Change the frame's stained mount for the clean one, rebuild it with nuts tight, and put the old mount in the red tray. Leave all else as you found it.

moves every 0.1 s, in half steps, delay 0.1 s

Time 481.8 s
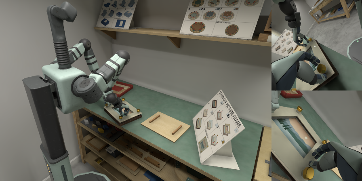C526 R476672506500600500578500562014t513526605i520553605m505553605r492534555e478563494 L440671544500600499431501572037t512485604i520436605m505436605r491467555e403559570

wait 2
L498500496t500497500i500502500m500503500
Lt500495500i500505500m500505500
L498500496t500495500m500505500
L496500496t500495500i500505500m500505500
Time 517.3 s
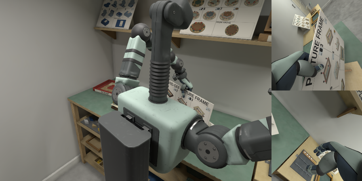C526 R646598393500600500569500573041t512513605i520566605m505566605r492534555e596541316 L567618479481598504404481519000t522459601i520450605m506458602r491463547e497525462

B491552499
B490557499
B489562499
B489565499
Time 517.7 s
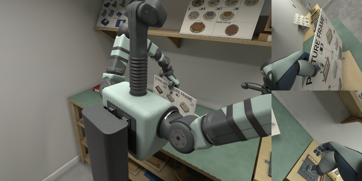C526 R627598407500600500569500572041t512513605i520566605m505566605r492534555e577542331 L549618493481598504404481519000t523459601i520449605m506457602r491463547e478525478

B489567499
B489567499
B488566499
Lt493481490m498511495 B489564499
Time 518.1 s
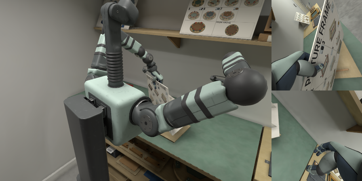C526 R604598426500600500569500572041t512513605i520566605m505566605r492534555e554542350 L525619512481598504404481519000t523461602i520450605m506453604r491463547e456526497

Lt496478488i498510496 B490560499
B490556499
Lt500477488m501515492 B491550499
B492544500
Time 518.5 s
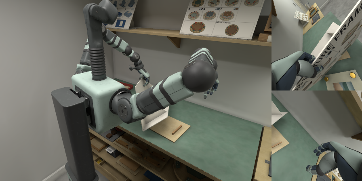C526 R584598442500600500569500572041t512513605i520566605m505566605r492534555e535542364 L506620528483598503404483522001t517462602i520449605m503447606r491462549e436526513

Lt503480490i497515494r500501499 B493536500
Lm495522489r500501499 B495528500
Lt505480491m494523488 B497519500
B498510500
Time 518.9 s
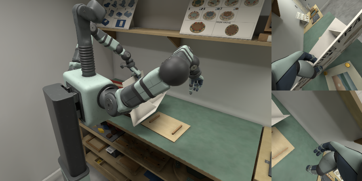C526 R572597452500600499569500572041t512513605i520566605m505566605r492534555e525542373 L494620538484599503404484522002t516462602i519449605m506447606r491462549e426526522

Lt507479489i498513495
hold
hold
hold
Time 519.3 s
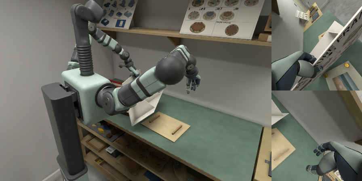C526 R572598452500600500569500572041t512513605i520566605m505566605r492534555e524542373 L494620539483598505404482521001t517462602i519449605m506448606r491462549e426526521

Lt507478488
hold
hold
Lt508479489i499512496m498521488
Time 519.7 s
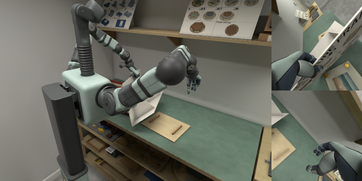C526 R572598452500600500569500572041t512513605i520566605m505566605r492534555e524542373 L493620539483598505404482521001t518462602i519449605m506448606r491462549e426526521

hold
hold
L471492512500492500500
L445486524500484500500
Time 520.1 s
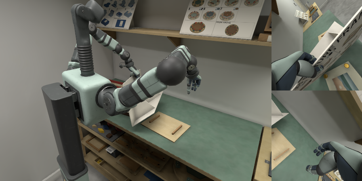C526 R572598452500600500569500572041t512513605i520566605m505566605r492534555e524542373 L493620539483598504404482521001t520462602i519449605m505448606r491462549e424525522

L423482534502476504500
L411480540501470508500i498513495m499521489
L407480541501468511500
L408484540500468513500e465484470
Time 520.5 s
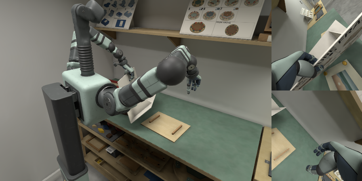C526 R572598452500600500569500572041t512513605i520566605m505566605r492534555e524542373 L479616545487599502401487508003t520462602i519448606m505446606r491461550e409522520

L419488533500472513500e520474440
L433488526500476513500e558474429
L441486523500478513500t505480490m499524486e559482440
L431484525498476511500e546490455
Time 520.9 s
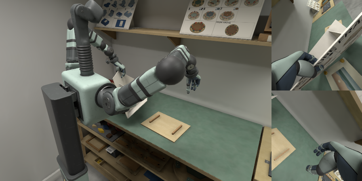C526 R572598452500600500569500572041t512513605i520566605m505566605r492534555e524542373 L465614552486599500401486493003t521462602i519448606m505446606r491461550e412518509

L415482535498470511500m499523488r500501499e537494463
L404482541497466513500e535496472
L401484542498466514500e540500481
L405482537498468514500t504481491i498515494m500525486e544502488
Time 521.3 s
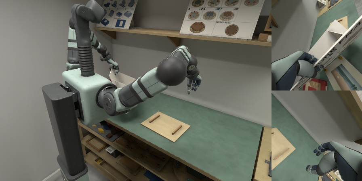C526 R572598452500600500569500572041t512513605i520566605m505566605r492534555e524542373 L450610559487599496404486477003t521461602i519447606m503445606r491461550e416517505

L410478534498470511500e543508500
L415478532497472510500e539512513
L413480534498470509500m498525486r500501499e534514524
L411480537498470509500e531516532
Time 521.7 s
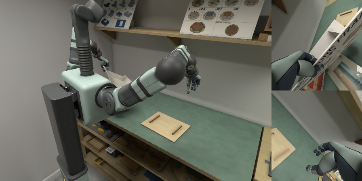C526 R572598452500600500569500572041t512513605i520566605m505566605r492534555e524542373 L432606567485599493411484458000t523462602i518450605m506449605r491462549e421518507

L414480539498472506500t503478488i500508498m499516490r500501499e523520541
L415478538497474503500i500508497m499507495r500501499e512522547
L418478537500476503500t493483491i500505498m500494506e492516543
L420480534500474503500t487488494i499510496r500501499
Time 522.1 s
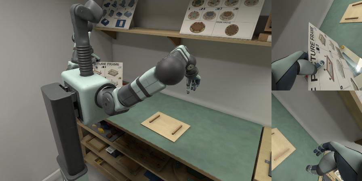C526 R571598452500600500569500572041t512513605i520566605m505566605r492534555e524542373 L413602575484598488421480441000t530452597i518453604m504468594r491463548e423522516

L423480531502472501500m500496504r500501499
L427486527502474501500t487490495
L437496525500476500500m500502499
L451520521500484500500
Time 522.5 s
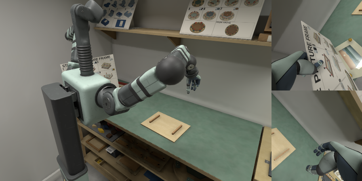C526 R571598452500600500569500572041t512513605i520566605m505566605r492534555e524542373 L397600581486598484434479427000t529452598i518454604m504463600r491464547e414523520

L462546517
L477558509
L490554502
L497542497
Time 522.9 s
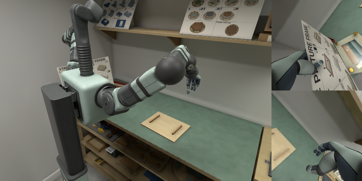C526 R571598453500600500569500572041t512513605i520566605m505566605r492534555e524542373 L391610585487598483438479424000t529452598i518455604m504465599r491464547e411526527

L497538492
L494538492
hold
hold
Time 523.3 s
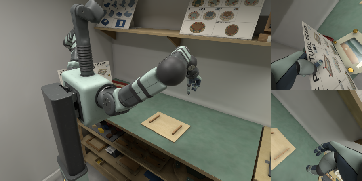C526 R572598452500600500569500572041t512513605i520566605m505566605r492534555e524542373 L391616585487598484438479424000t530451597i518455604m504465599r491464547e411528530

hold
hold
L496498499
L495494503
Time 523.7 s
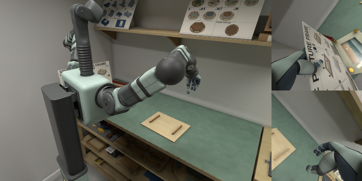C526 R572598452500600500569500572041t512513605i520566605m505566605r492534555e524542373 L391616585487598484438479424000t530451597i518455604m504465599r491464547e411528530

L493490508
L494484510
L492480512
L493478515
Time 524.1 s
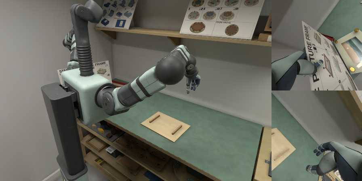C526 R571598453500600500569500572041t512513605i520566605m505566605r492534555e524542373 L389614587487598483438479424000t530451597i518455604m504465599r491464547e409528530

L493480515
L491484513
L491488511
L493490508
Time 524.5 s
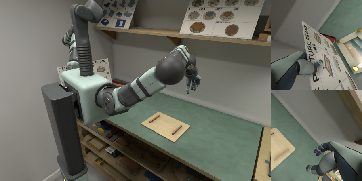C526 R571598452500600500569500572041t512513605i520566605m505566605r492534555e524542373 L388611591487598483438479424000t530451597i518455604m504465599r491464547e406529530

L497492503
hold
hold
hold
hold
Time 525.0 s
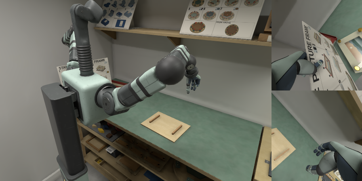C526 R571598452500600500569500572041t512513605i520566605m505566605r492534555e524542373 L387610592487598483438479424000t530451597i518455604m504465599r491464547e406529530

hold
L500496497501500498500
hold
hold
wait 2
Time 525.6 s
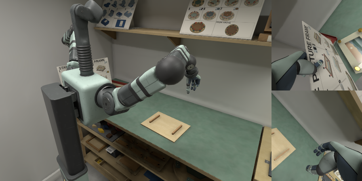C526 R571598452500600500569500572041t512513605i520566605m505566605r492534555e524542373 L387610592487598484438479424000t530451597i518455604m504465599r491464547e406529530

hold
L501496496
hold
L500496494
hold
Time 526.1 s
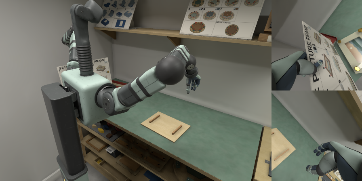C526 R571598453500600500569500572041t512513605i520566605m505566605r492534555e524542373 L388610591487598484438479424000t530451597i518455604m504465599r491464547e406528530

L500498497
L504498498
L511498496 B499502503
L521496497500502500500 B498504506
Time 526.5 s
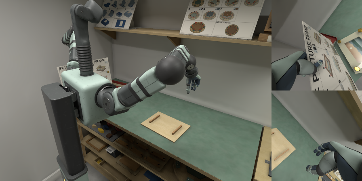C526 R571598453500600500569500572041t512513605i520566605m505566605r492534555e524542374 L388610591487598484438479424000t530451597i518455604m504465599r491464547e406528530

L530496496500504500500 B497506509
L537498497501506498500 B497508511
L548498497501506499500 B496510514
L556500497500506500500 B495511516
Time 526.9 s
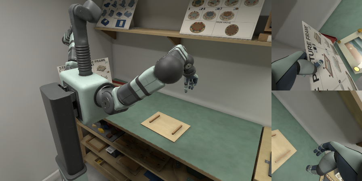C526 R568598458500600500567500574041t512513605i520566605m505566605r492534555e523542378 L388610591487598484438480424000t530451597i518455604m504465599r491464547e405528530

L564498496500508500500 B494512518
L566498494501508499500 B494513519
L571496493501508499500 B494514520
L574498494500508500500e551504492 B494514521
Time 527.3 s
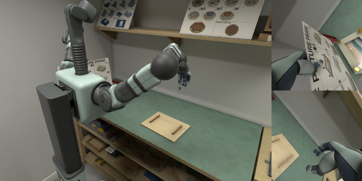C526 R561598468500600500563500578041t512513605i520566605m505566605r492534555e520542386 L389610591487598484438480424000t530451597i518455604m504465599r491464547e403527529

L574498496500508500500 B493514521
L574498494501508499500 B493514521
L568498492501508499500 B494514520
L563496493500508500500 B494513519
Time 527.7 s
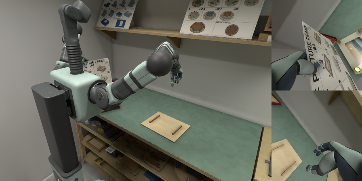C526 R552598479500600500558500581041t512513605i520566605m505566605r492534555e517542395 L389610591487598484438479424000t530451597i518455604m504465599r491464547e401528527

L559496495500508500500 B495512517
L553498495502506499500 B495510516
L546498496502506499500 B496509513
L536498494 B497507510
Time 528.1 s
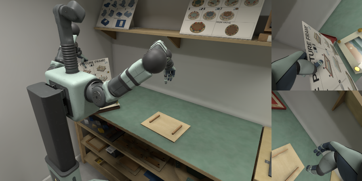C526 R545598488500600500554500584041t512513605i520566605m505566605r492534555e514542401 L388610591487598484438479424000t530451597i518455604m504465599r491464547e398528526

L526496495500502500500 B498505507
L515496496500502500500 B498503505
L508496497
L508496494 B501502503
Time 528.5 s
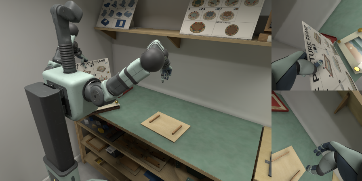C526 R542598491500600500552500585041t512513605i520566605m505566605r492534555e513542403 L388610591487598484438479424000t530451597i518455604m504465599r491464547e397528525

L517496490502502499500 B503504507
L528498487500504500500 B504507511
L535500487499506498500 B504509514
L540500484499508498500 B505511517
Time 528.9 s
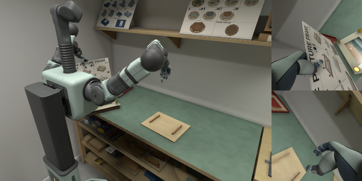C526 R540598496500600500550500587041t512513605i520566605m505566605r492534555e513542409 L389610591486598484438479424000t530451597i518455604m504465599r491464547e396528525

L544498479502508499500 B506512519
L549498476502508499500 B506513520
L551496476500508500500 B506513520
L547498477500506500500 B506512519
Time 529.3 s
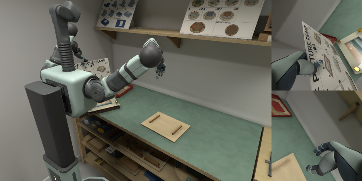C526 R534598509500600500545500589041t512513605i520566605m505566605r492534555e512542421 L388610591487598484438480424000t530451597i518455604m504465599r491464547e395528525

L540498480500506500500 B505511517
L532498483 B504509513
L522496487499504498500 B503506509
L513496490 B502503505
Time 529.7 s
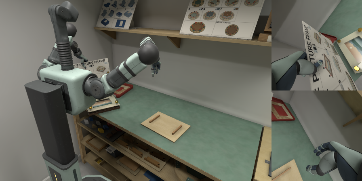C526 R528598519500600500541500591041t512513605i520566605m505566605r492534555e510542429 L387610591487598483439479424000t530451597i518455604m504465599r491464547e394528525

hold
hold
hold
hold
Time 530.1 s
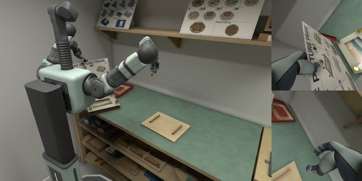C526 R528598520500600500540500591041t512513605i520566605m505566605r492534555e510542429 L388610591487598483438479424000t530451597i518455604m504465599r491464547e393528525

L496498500502500499500
hold
hold
hold
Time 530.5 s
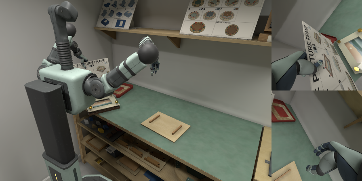C526 R528598520500600500540500591041t512513605i520566605m505566605r492534555e510542429 L387610591487598484438479424000t530451597i518455604m504465599r491464547e393528525

hold
R479512512500488500500e516514512 L497496499500496500500
R457526526502476499500e528530521 L496494500500492500500
R446536535503470501500e532536528 L495494503502490499500
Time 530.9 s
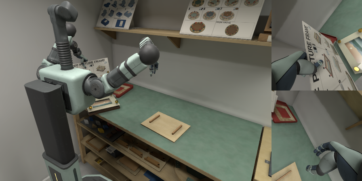C526 R524600523500600500532500595041t512513605i520566605m505566605r492534555e513545431 L387610591488598483441479422000t530451597i518455604m504465599r491464547e394528524

R444540538503466501500e528534534 L495494503502488499500
R442540539503464501500e519522538 L495494503500488500500
R439540539503464501500e512512542 L494492501500490500500
R437538540503464501500 L494492501502490499500
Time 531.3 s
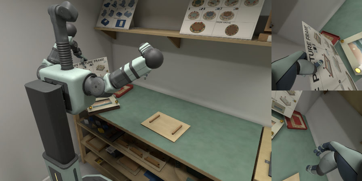C526 R512610532500600502507499600041t512513605i520566605m505566605r492534555e518550439 L387609592489598482447479418000t530451597i518455604m504465599r491464547e394528523

R439540539503464501500 L494494501502490499500
R440540540503464501500 L495494503500490500500
R440540540503464501500 L495494503500490500500
R440540540503464501500 L497494502500488500500
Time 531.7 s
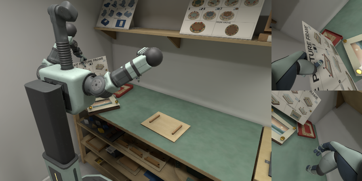C526 R499619541499600503480497598041t512513605i520566605m505566605r492534555e518551450 L386608593491598482454479414000t530451597i518455604m504465599r491464547e395528523

R441540538503464501500 L496494500502488499500
R441538538503464501500 L496492500502490499500
R442538539504464503500 L494492501500490500500
R441540538501464502500
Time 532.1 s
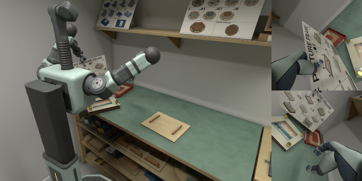C526 R485629551496600503451495587041t512513605i520566605m505566605r492534555e517553464 L385607593492598481462479410000t530451597i518455604m504465599r491464547e396528522

R439540539503466501500
R440540540503466501500
R442540539503464501500
R441540538503464501500
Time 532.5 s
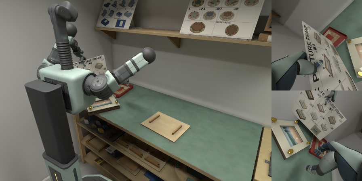C526 R472638560495600503430494571041t512513605i520566605m505566605r492534555e512558480 L385607594492598481462479410000t530451597i518455604m504465599r491464547e396528522

R443538537503464501500
R451532532503464501500
R458526528503466501500
R457530533503476501500
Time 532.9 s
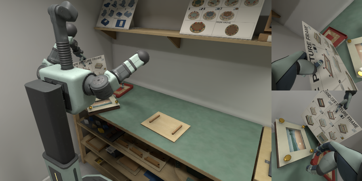C526 R463644567494600503415493552041t512513605i520566605m505566605r492534555e504564493 L385607594492598481462479410000t530451597i518455604m504465599r491464547e396528522

R448536543503484501500
R444540552
R443540557500498500500
R447538557
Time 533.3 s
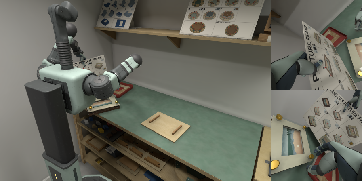C526 R450654580493600503411492545041t512513605i520566605m505566605r492534555e493574506 L385607594492598481462479410000t530451597i518455604m504465599r491464547e396528522

R455532550
R463526541
R472522532
R479516523
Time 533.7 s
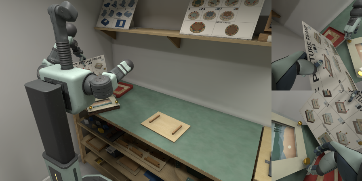C526 R443659589493600503411493546041t512513605i520566605m505566605r492534555e481584513 L385607594492598481462479410000t530451597i518455604m504465599r491464547e396528522

R484510516
R491504508
hold
hold
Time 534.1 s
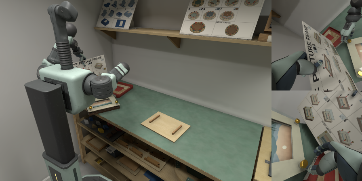C526 R440661592493600503411492546041t512513605i520566605m505566605r492534555e476587515 L385607594492598481462479410000t530451597i518455604m504465599r491464547e396528522

hold
hold
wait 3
R503498494
R504498491
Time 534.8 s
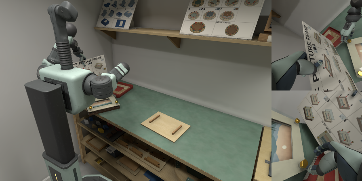C526 R441661592493600503411492546041t512513605i520566605m505566605r492534555e476587514 L385607594492598481462479410000t530451597i518455604m504465599r491464547e396528522

hold
hold
hold
R504520495
